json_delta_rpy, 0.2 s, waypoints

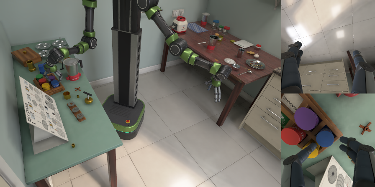R 500 -342 99, -3 0 -100, -35 94 1, 59, tips 0 -39 145, 12 37 146, -12 37 146. L 229 820 127, 6 13 -99, -89 -44 -11, 126, tips 0 75 145, 12 -74 147, -12 -74 147. Base. Camera 1406 594 1012, -73 -20 -66, -32 95 6

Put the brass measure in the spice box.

{"right": {"position": {"x": 21.4, "y": 56.5, "z": 7.7}, "rotation": {"roll": 0.1, "pitch": -0.6, "yaw": -4.8}, "thumb": {"thumb_x": 0.0, "thumb_y": 0.1, "thumb_z": 0.1}, "index": {"index_x": 0.0, "index_y": 0.4, "index_z": 0.0}, "middle": {"middle_x": 0.0, "middle_y": 0.4, "middle_z": 0.0}}, "left": {"position": {"x": 0.0, "y": 0.4, "z": -0.3}}, "base": {"forward": -0.1, "left": -0.1, "turn_left": 0.0}}
